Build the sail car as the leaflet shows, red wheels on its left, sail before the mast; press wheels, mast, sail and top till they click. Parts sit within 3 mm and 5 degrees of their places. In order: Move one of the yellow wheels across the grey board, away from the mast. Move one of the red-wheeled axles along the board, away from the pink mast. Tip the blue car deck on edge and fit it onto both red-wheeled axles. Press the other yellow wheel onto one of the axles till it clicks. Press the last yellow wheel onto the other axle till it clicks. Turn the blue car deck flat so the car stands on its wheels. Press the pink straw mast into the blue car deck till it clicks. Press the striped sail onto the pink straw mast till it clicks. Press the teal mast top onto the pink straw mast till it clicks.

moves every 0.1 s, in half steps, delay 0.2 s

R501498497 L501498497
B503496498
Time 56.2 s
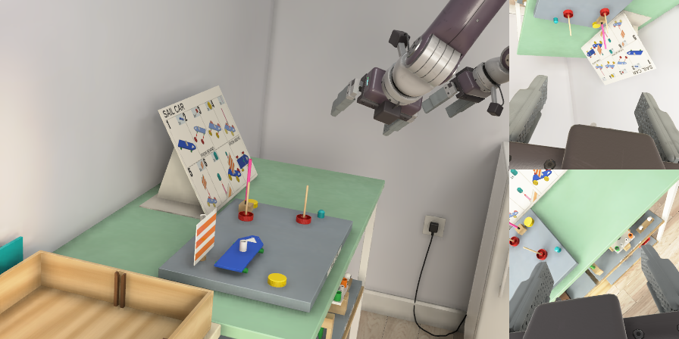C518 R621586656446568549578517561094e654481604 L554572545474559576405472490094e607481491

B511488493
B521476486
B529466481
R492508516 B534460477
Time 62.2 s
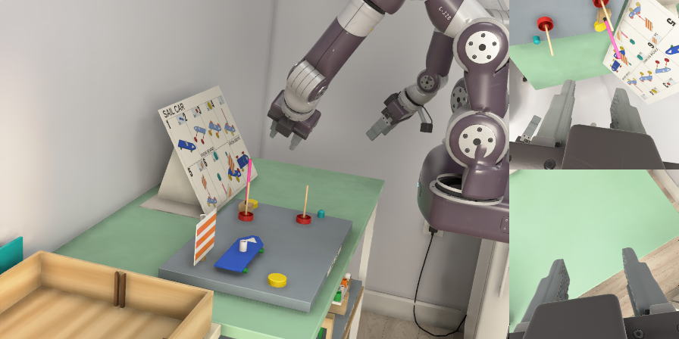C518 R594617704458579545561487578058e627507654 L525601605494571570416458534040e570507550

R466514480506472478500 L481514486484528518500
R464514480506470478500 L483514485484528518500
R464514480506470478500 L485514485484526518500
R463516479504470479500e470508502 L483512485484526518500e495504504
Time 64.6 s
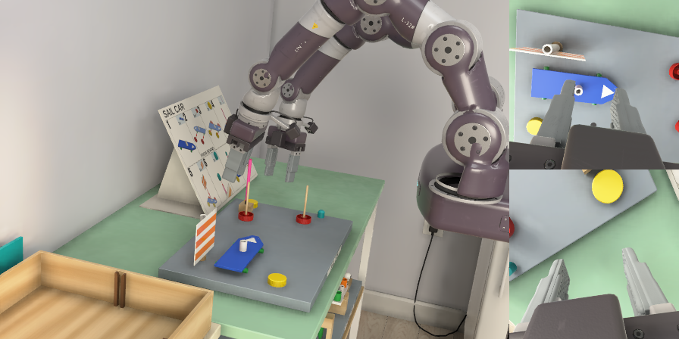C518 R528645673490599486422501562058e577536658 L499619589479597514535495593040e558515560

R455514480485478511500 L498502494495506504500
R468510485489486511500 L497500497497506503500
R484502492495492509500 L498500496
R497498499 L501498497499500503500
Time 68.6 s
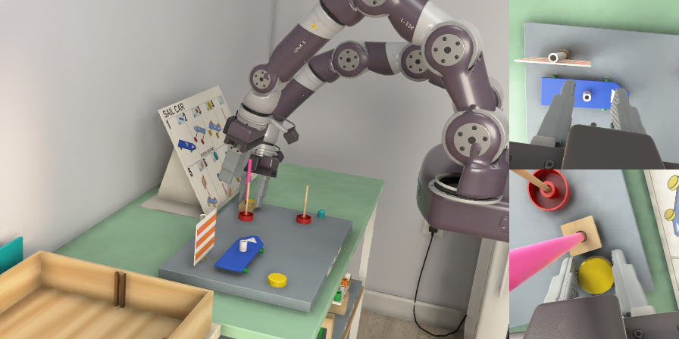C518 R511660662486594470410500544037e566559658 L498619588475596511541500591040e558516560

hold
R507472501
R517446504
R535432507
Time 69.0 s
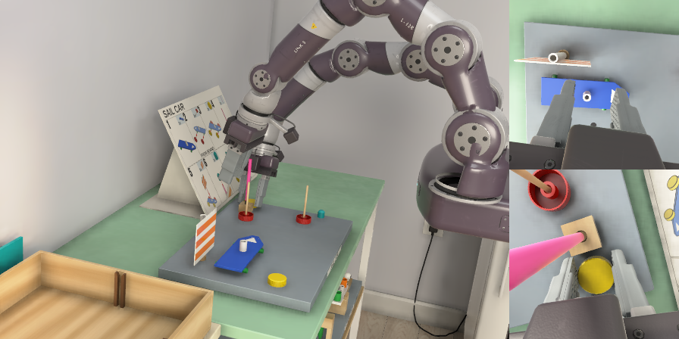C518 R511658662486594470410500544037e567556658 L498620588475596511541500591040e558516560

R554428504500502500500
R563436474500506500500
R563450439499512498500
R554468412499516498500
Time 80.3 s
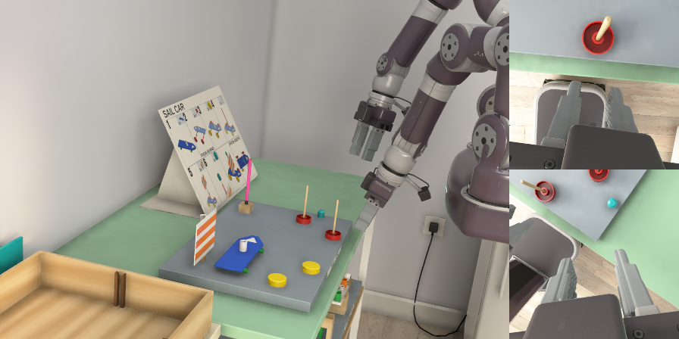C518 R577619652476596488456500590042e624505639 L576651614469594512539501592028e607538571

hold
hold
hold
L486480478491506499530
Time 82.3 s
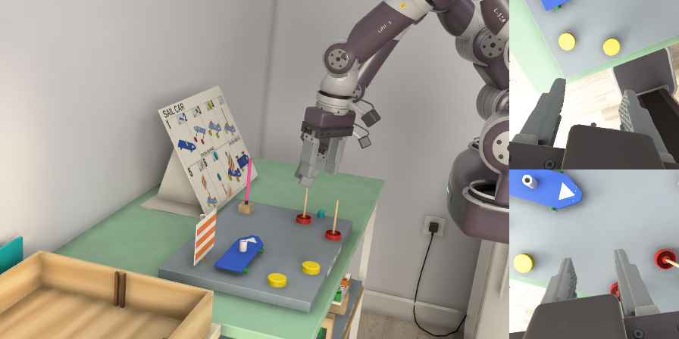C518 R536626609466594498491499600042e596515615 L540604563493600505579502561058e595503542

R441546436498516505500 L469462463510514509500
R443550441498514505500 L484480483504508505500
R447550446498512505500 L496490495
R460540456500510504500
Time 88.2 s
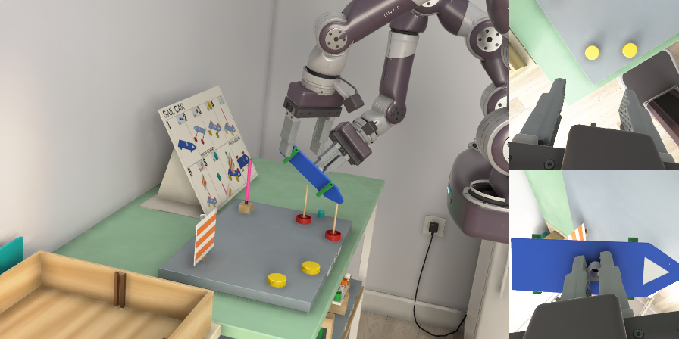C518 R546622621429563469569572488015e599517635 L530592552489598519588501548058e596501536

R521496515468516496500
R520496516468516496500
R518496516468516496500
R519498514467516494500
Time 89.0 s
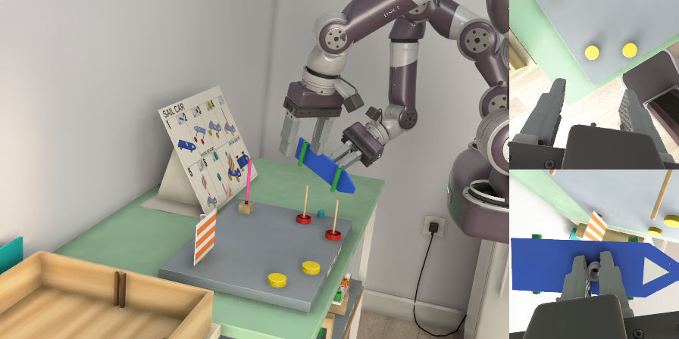C518 R554621628424550458564549441015e600522650 L530592552489598518588501548058e596501536

R516504513468514496500
R515508511470512495500
R512514508476508495500
R509520507484506498500
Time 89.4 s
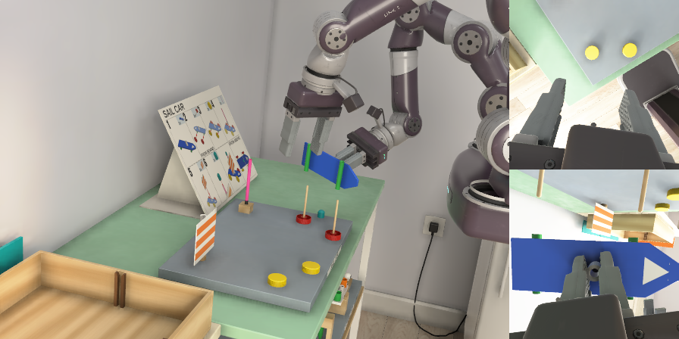C518 R558622631421541454558527423015e600530661 L530592552489598518588501548058e596501536

hold
hold
hold
R501500497500500500500
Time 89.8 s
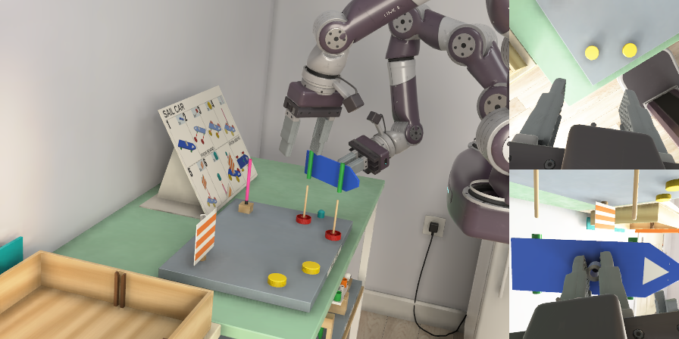C518 R559625632420538454556520420015e599535664 L530592552489598518588501548058e596501536

R502500499
R502506499
R502518499501500502500
R501524497
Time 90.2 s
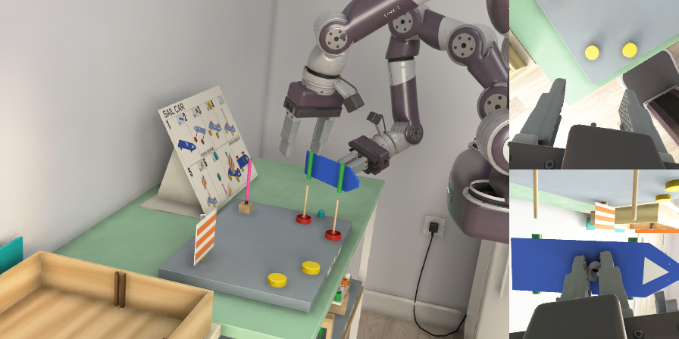C518 R559625632420539454556520420015e599535664 L530592552489598518588501548058e596501536

R502520499501502502500
R502522499
R502530499
R502540499
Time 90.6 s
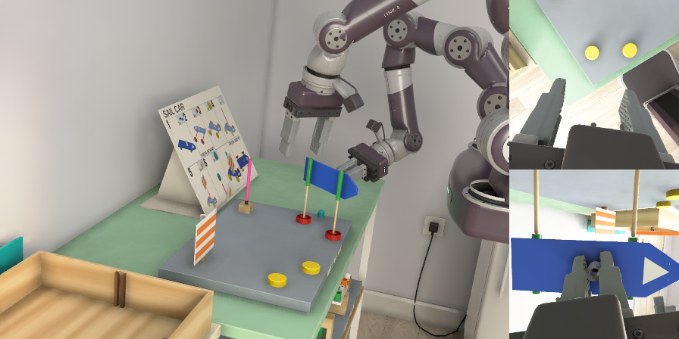C518 R559631632419538454556521420015e597542666 L530592552489598518588501548058e596501536

R502552499
R502558499 L502508499500496500500
R503560501 L503524501501488502500
R503550501 L502544504503480501500
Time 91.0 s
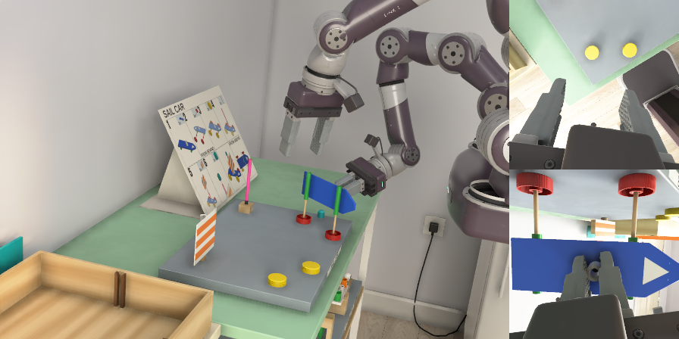C518 R558641632419537454556521420015e594550668 L530592552489598518587501548058e596501536

R504532498 L502562504503474501500
R504516498 L502574504503470503500
R502506499 L500580504504466505500
L502582504504464505500
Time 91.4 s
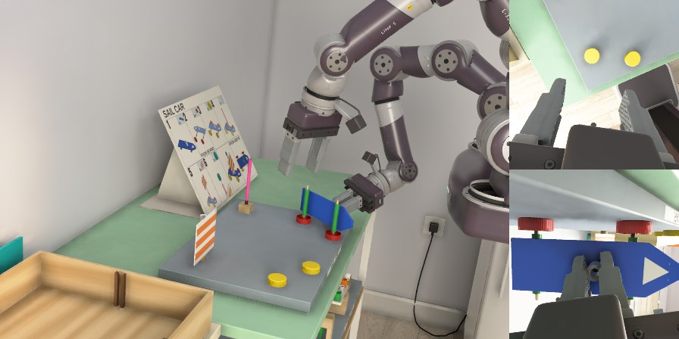C518 R559650632419538454556521420015e592562669 L530604553485597517578501562058e593504536

L502580506504464505500
L502580506503464503500
L502582506503466503500
L502582504504466505500
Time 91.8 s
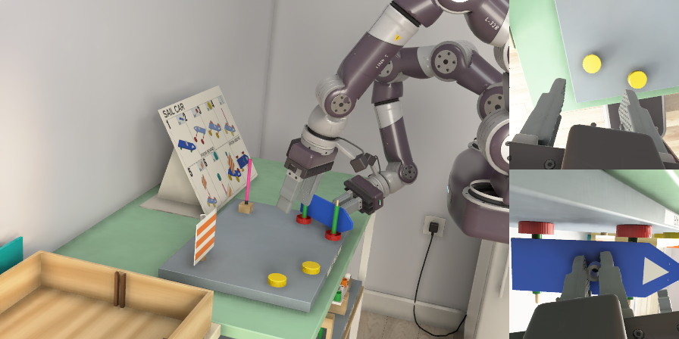C518 R559651632419538454555521420015e592562669 L529622554479597515559500581058e585510539

L502580504504464505500
L503570503504468505500
L503558503502474504500
L503542501502480504500
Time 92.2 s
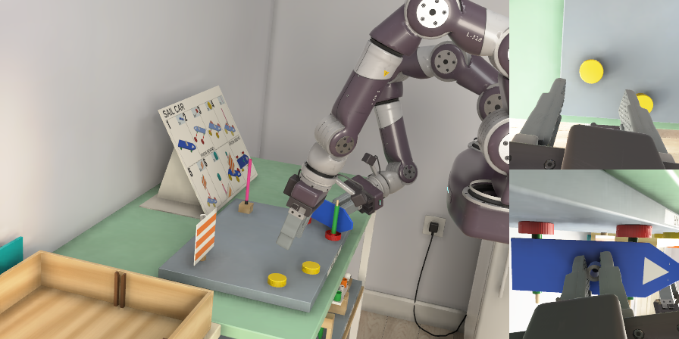C518 R559651632419538454556521420015e592562669 L530642555473596510534499594058e577525542

L501530502501486502500
L501516502501492502500
hold
L502498499
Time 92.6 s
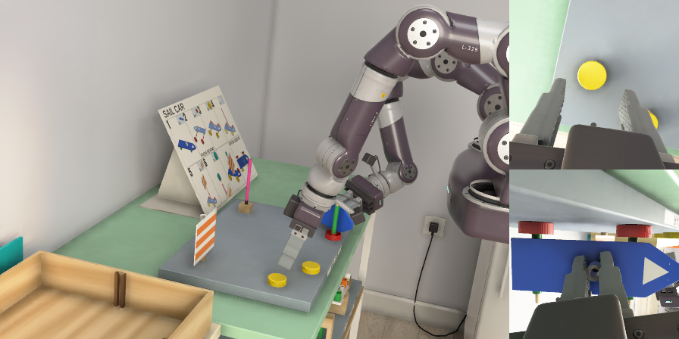C518 R559651632419538454556521420015e592562669 L530649556471595507523499597058e575531544

hold
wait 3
R501498497 L499498498
hold
L501500497
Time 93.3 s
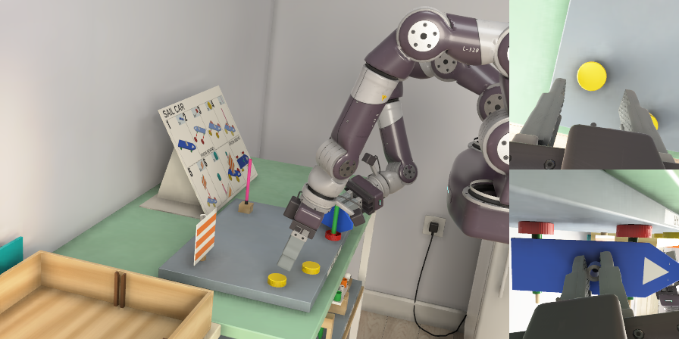C518 R559651632419538454556521420015e592562669 L530649556471595508523499597058e576531544

hold
hold
L493518499
L482540499
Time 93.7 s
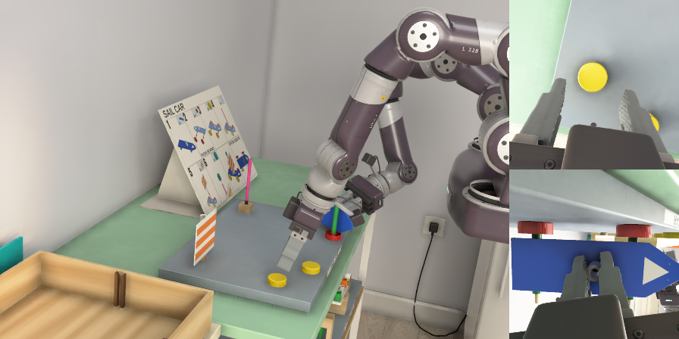C518 R559651632419538454556521420015e592562669 L529649555471595508523499597058e576531544

L481544501
L482538503
L486528502500500500500
R502498499 L492518501
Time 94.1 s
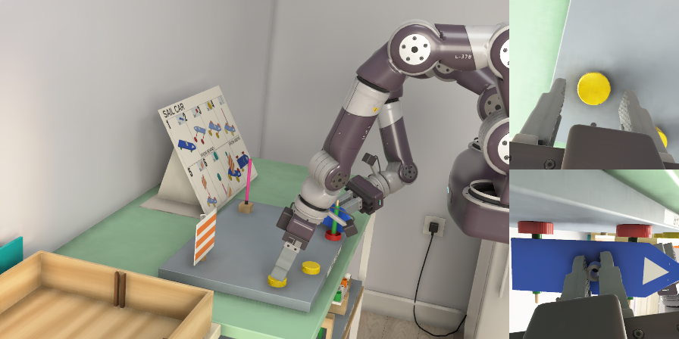C518 R559651632419538454555521420015e592562669 L526656556471595507523499597058e572538544

hold
L500500500
hold
L502500499502500499460
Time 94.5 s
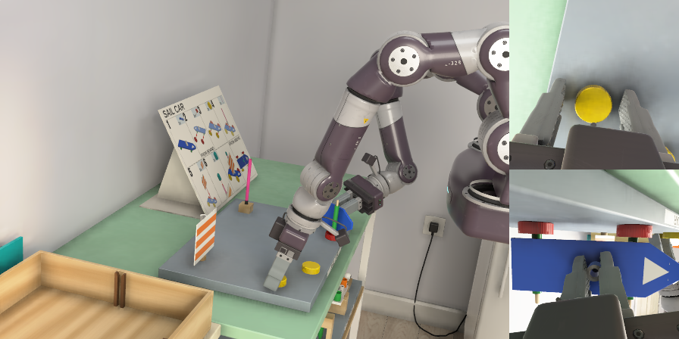C518 R559651632419538454556521420015e592562669 L524661556471596507523499597058e569542545

L502500499502500499460
L502500499500500500460
L500500500501500502490
L500500500501500502490
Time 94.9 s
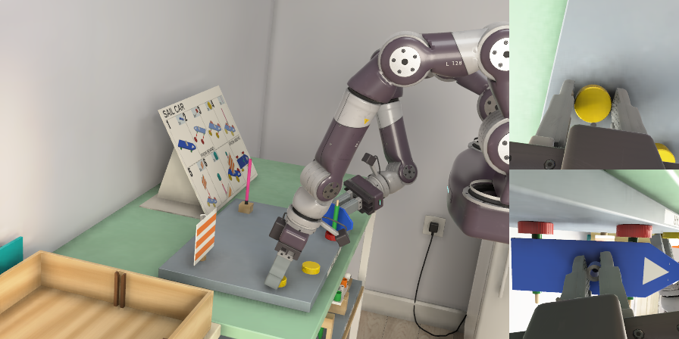C518 R559651632419538454556521420015e592562669 L524661556472596508523499597036e570543545

L500500500500500500490
hold
hold
hold
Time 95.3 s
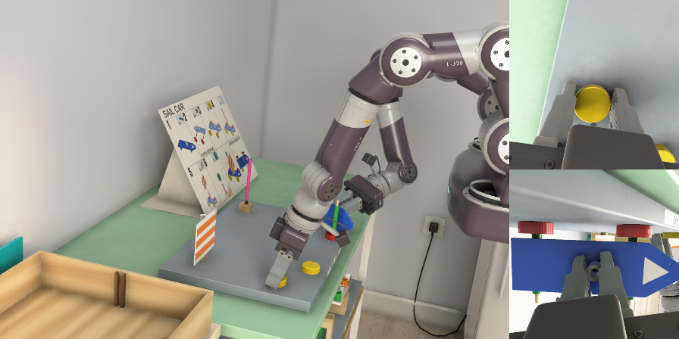C518 R559651632419538454556521420015e592562669 L524661556471595507523499597037e569543545

hold
L502476504502502499500
L505454513502504499500
L511450537504508498500
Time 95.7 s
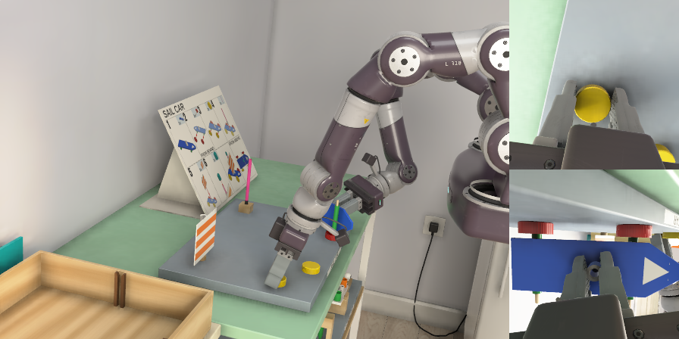C518 R559651632419538454556521420015e592562669 L524660556472596507523499597037e569543545

L517456562503514497500
L521458582505518496500
L523458592507522495500
L525460596506524493500
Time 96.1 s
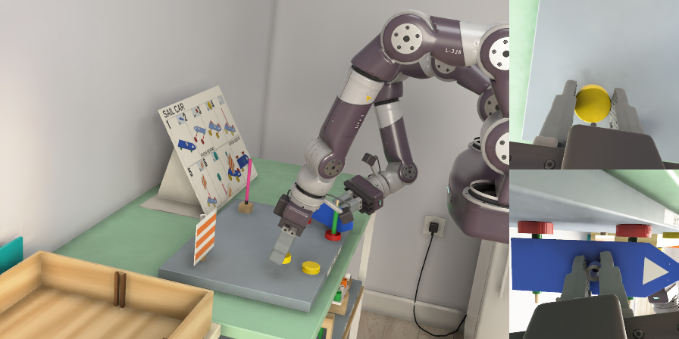C518 R559651632419538454555521420015e592562669 L527649568474596512532497595037e571531551

L526462600504522494500
L526464600505522496500
L525466600503522497500
L525468600501522497500
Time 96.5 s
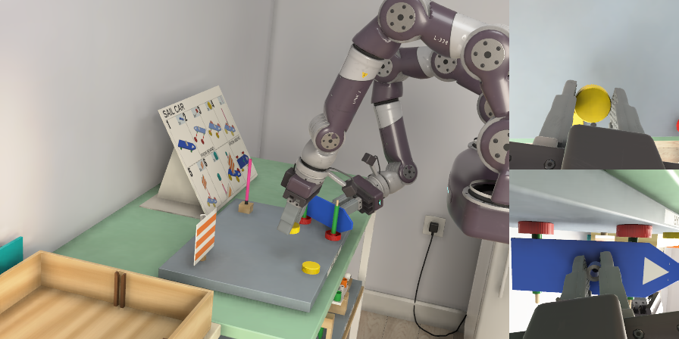C518 R559651632419538454555521420015e592562669 L532642587479596518545493589037e571525559

L525470602502520499500
L525470602501518502500
L526472604499518503500
L525478602500518504500
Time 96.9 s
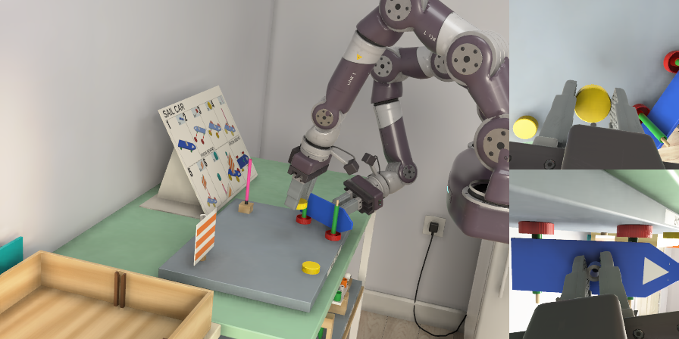C518 R558651632419538454555521420015e592562669 L537636608483596521558493581037e574522570

L526482600500516504500
L526484600500514506500
L524490594500512506500
L519504570500510506500
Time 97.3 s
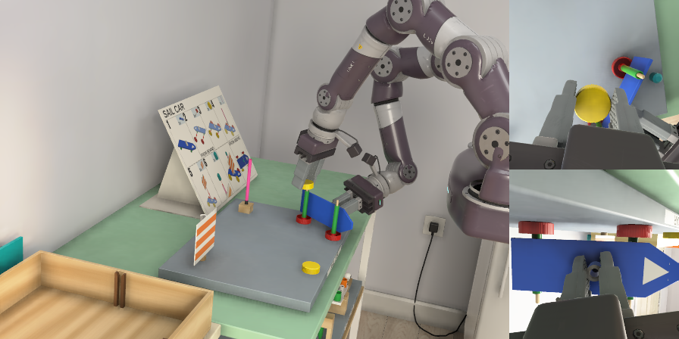C518 R559651632419538454555521420015e592562669 L543632633482596521568497573037e581525583

L511514543
L506510519501504502500
hold
hold
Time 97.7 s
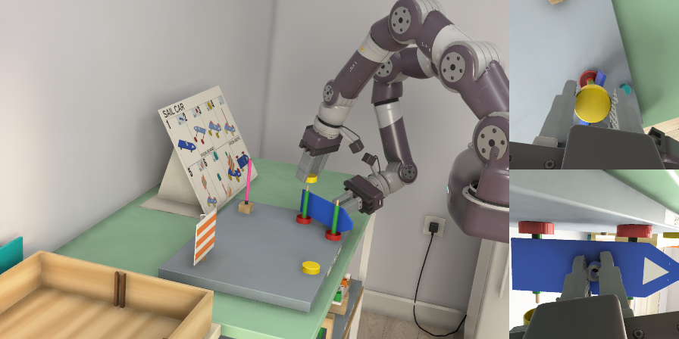C518 R559651632419538454555521420015e592562669 L545634644480596522572499569037e583530589

hold
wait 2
L500498496
hold
hold
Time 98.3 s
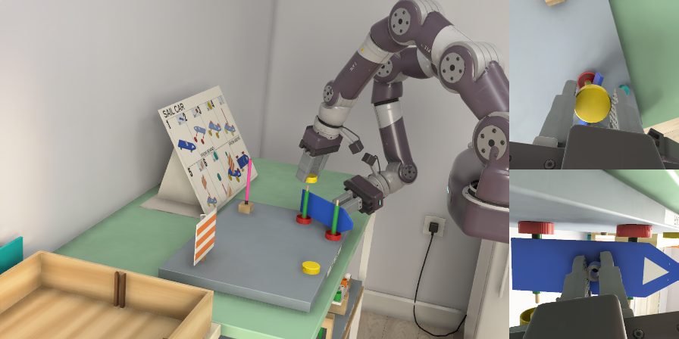C518 R559651632419538454556521420015e592562669 L545634644480596522572499569037e584530589

hold
L503504497499504503500
L503508497499508503500
L503510497499508503500
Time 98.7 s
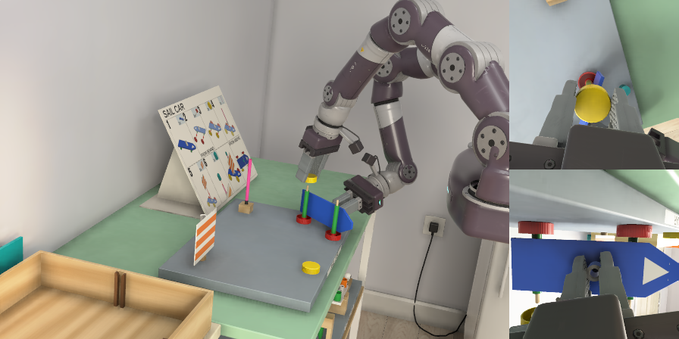C518 R559651632419538454556521420015e592562669 L545634643480596522573499569037e583529589

L501510497
L501510497500502500500
L501510497
hold
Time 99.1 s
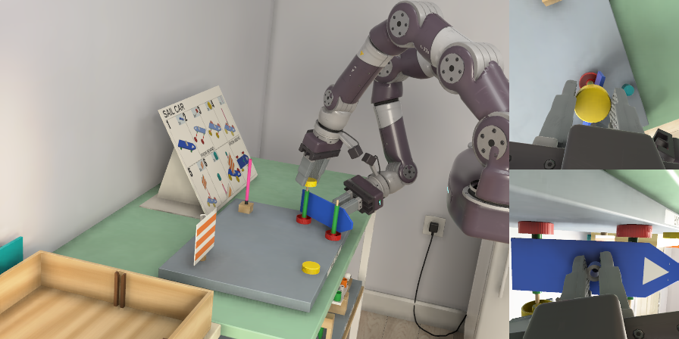C518 R559651632419538454556521420015e592562669 L545637643480596522576501565037e583531590

hold
hold
L499500498
L498500501
hold
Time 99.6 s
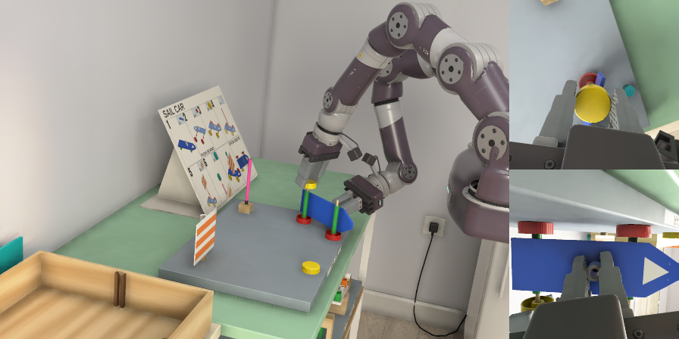C518 R559651632419538454556521420015e592562669 L545638643480596522576501565037e583532590

hold
hold
hold
L501506497
L501514497
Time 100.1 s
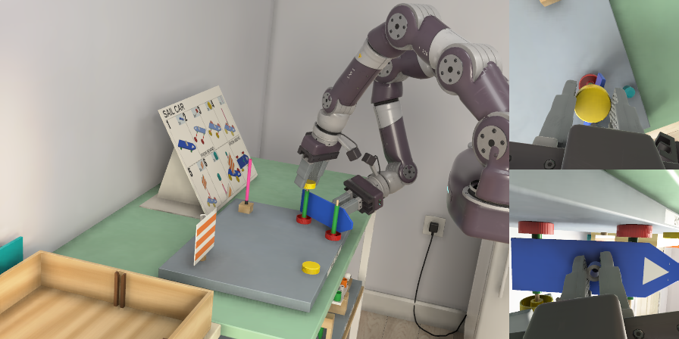C518 R559651632419538454556521420015e592562669 L545638644480596522576501565037e583532590

L501516497
L503516497
L501524497
L500528496
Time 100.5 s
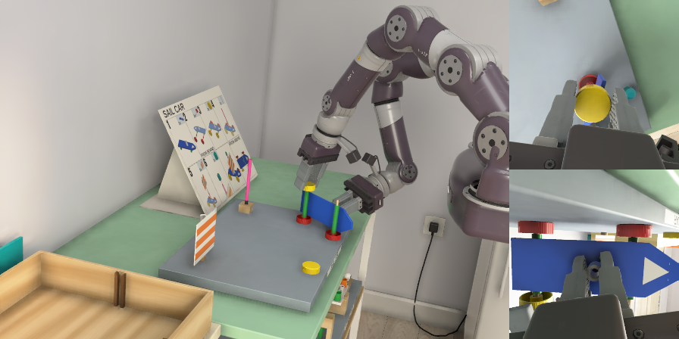C518 R559651632419538454555521419015e592562669 L545639644480595522576501565037e582533591

L500528496
L502526495
L502516495
L502506495
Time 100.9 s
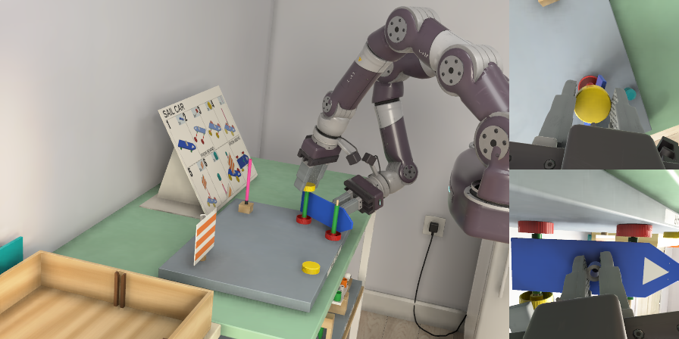C518 R559651632419538455555521419015e592562669 L545640644479595523576501565037e582534591

L502496495
L502486495
L503486497
hold
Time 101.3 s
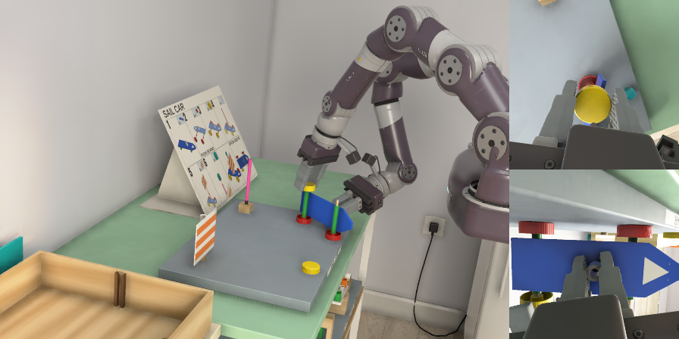C518 R558651632419537454556522420015e592563669 L545639644480595522576501565037e582533591

hold
hold
L501498497
L501502497500500500521
hold
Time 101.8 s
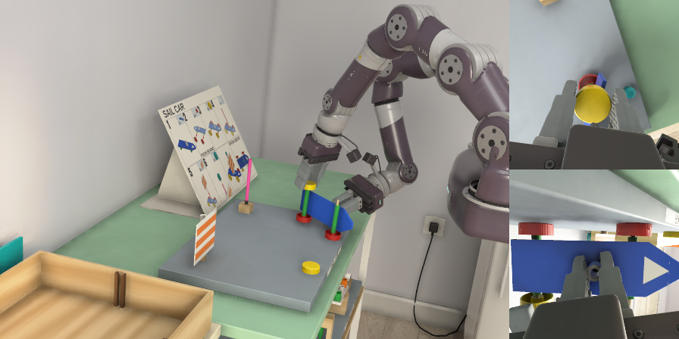C518 R559650632419537454555522420015e592562669 L545639644480595522576501565037e583533591

hold
hold
L502496495
L507476491
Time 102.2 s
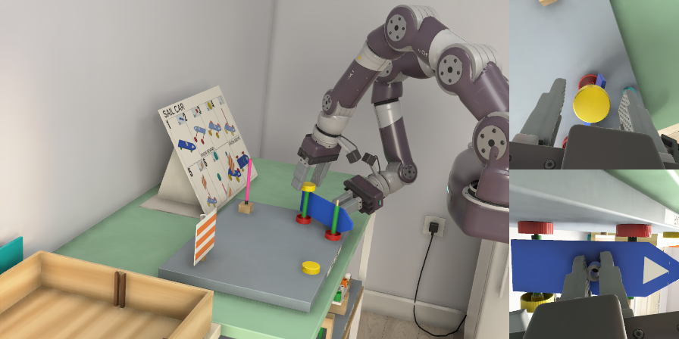C518 R559651632419538454556521420015e592562669 L545639644480595522576501565058e582533591

L509456481
L509460455500496500500
L507476428500490500500
L506494406500486500500
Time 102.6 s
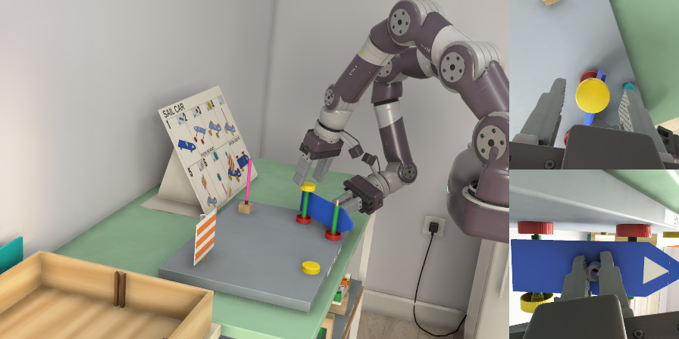C518 R559651632419538454556521420015e592562669 L546633641480595522576501565058e584526587

L505506394499484498500
L503514388499482498500
L503518388500482500500
L505524387500482500500
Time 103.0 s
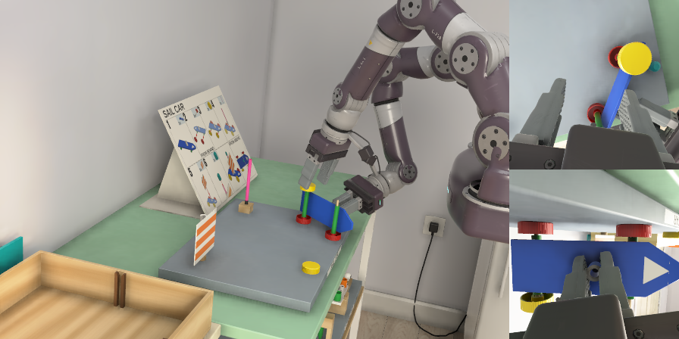C518 R559651632419538454556521420015e592562669 L547632621478595520568500573058e584519577

L506528389498484501500
L506532389498484501500
L507534391497482499500
L504540394499482498500
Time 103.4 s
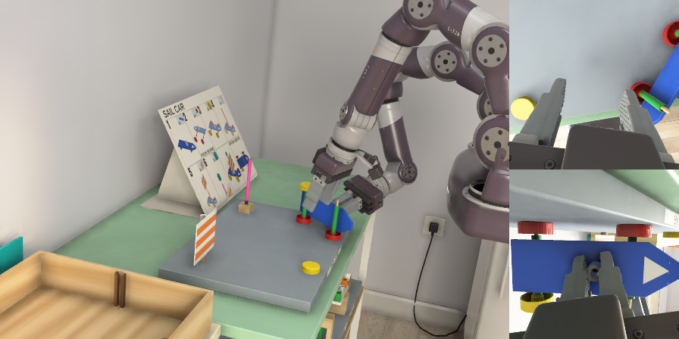C518 R559651632419538454556521420015e592562669 L547637600475595518560500580058e585521566

L503542403500484500500
L504536422498488501500
L505526444498492501500
L502514469
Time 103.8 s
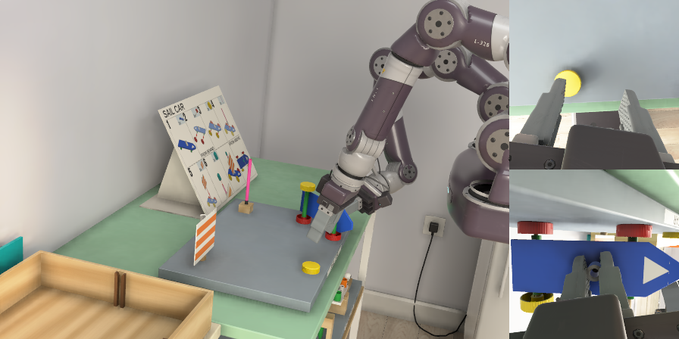C518 R559651632419538454556521420015e592562669 L548645578474595516549499587058e589528553

L500504489498498501500
hold
hold
L493518503
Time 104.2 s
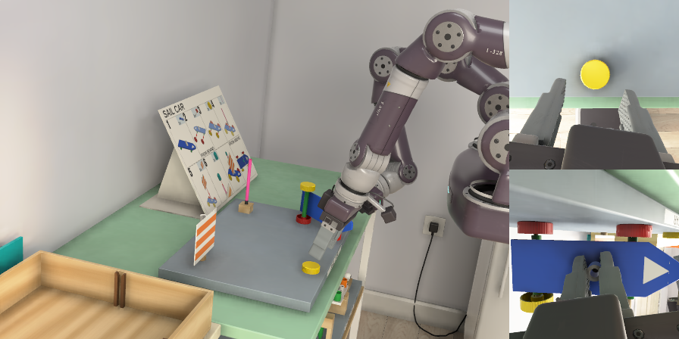C518 R559651632419538454556521420015e592562669 L548649571473595514546500589058e590531549

L482538510
L480544510
L484540509
L487528505
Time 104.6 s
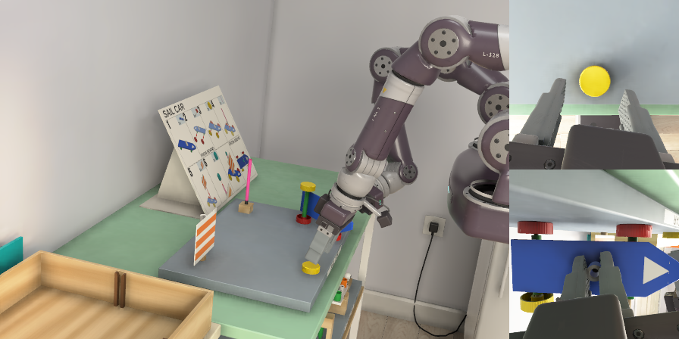C518 R559651632419538454555521420015e592562669 L546653572473595514546500589058e588536550

L493518503
L498508501
hold
L500498500500500500460
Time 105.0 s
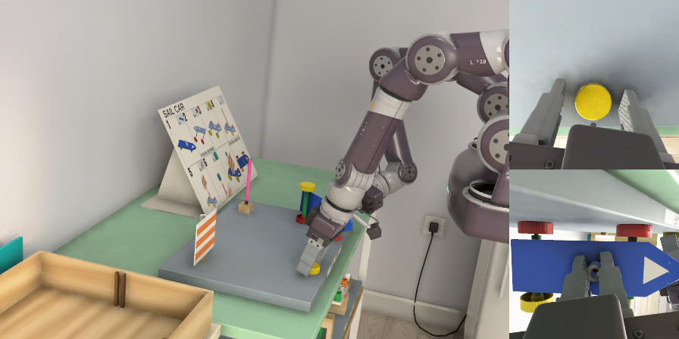C518 R559651632419538454555521420015e592562669 L543661573473595514546500589058e585543552

L502500499500500500460
L502500499500500500460
L501500497500500500490
L501500497500500500490
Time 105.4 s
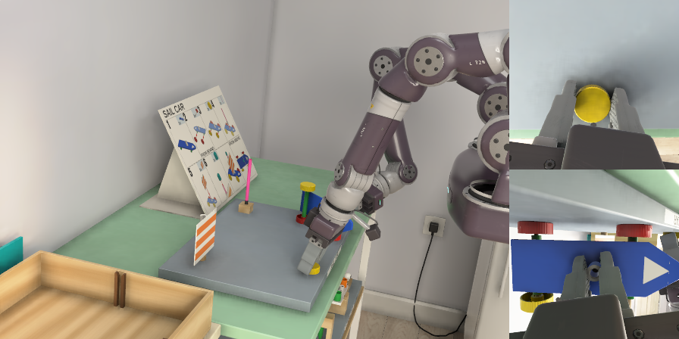C518 R559651632419538454556521420015e592562669 L543661574473595514546500589037e585543552

L502500499500500500490
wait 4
L501476502500502500500
L504452509500506500500
L513442527500514500500
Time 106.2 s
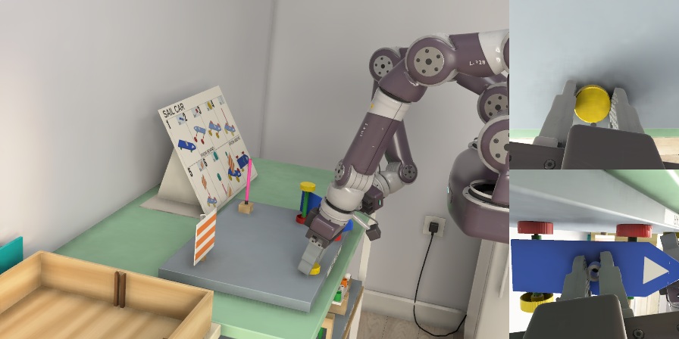C518 R559651632419538454556521420015e592562669 L543660573473595514546500589037e585541552

L519442546500522500500
L525444559500530500500
L529448568502536499500
L530454572502538499500
